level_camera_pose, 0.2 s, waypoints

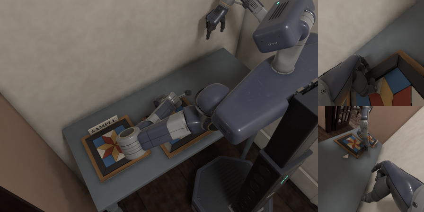R 221 860 1073, 0 100 0, -83 0 -55, 53, tips 15 0 124, 15 93 126, 6 43 74, -10 40 66, -22 39 60. L -47 1102 784, 3 100 2, 49 0 -87, 14, tips 17 -27 107, 17 -66 108, 6 -45 62, -10 -43 56, -22 -42 51. Base. Camera 1133, -6 81 59, 100 8 0
R555715518500600500417500445053t500500500i500500500m500500500r500500500l500500500 L488775446503600502549500413014t500500500i500500500m500500500r500500500l500500500 B500500500

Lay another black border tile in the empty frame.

Rt501500500m500500499 L489777446504600502552500414000t500494497i501505497l501501500
